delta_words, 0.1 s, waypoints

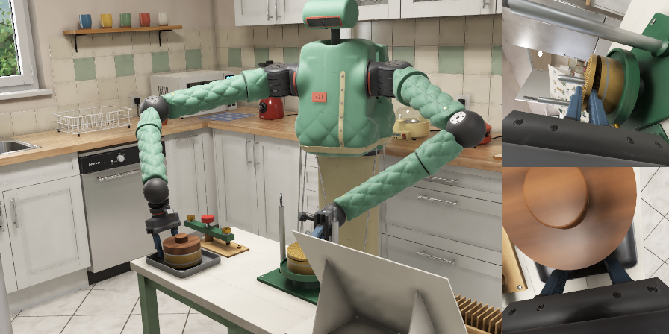R -314 733 1857, 15 98 -15, -70 0 -71, 60. L 161 645 1655, -41 7 -91, 3 100 6, 13. Base. Camera 762, -1 24 97, 100 5 0

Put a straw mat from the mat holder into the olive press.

R right 1 down 1 L up 1 away 2 tipaway 0 open 3 B500500500
